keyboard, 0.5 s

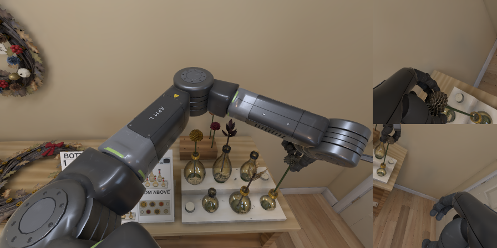R 532 229 -97, 0 100 0, 30 0 95, 43, tips 15 18 124, 24 76 126, 7 76 125, -10 40 66, -21 39 60. L 335 383 315, -3 99 12, -47 9 -88, 39, tips 15 -20 124, 24 -74 125, 6 -73 126, -10 -40 65, -21 -39 59. Base. Head 43 37. Camera 1494, 0 60 80, 100 0 0

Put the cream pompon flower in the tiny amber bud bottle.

L> f17 x3
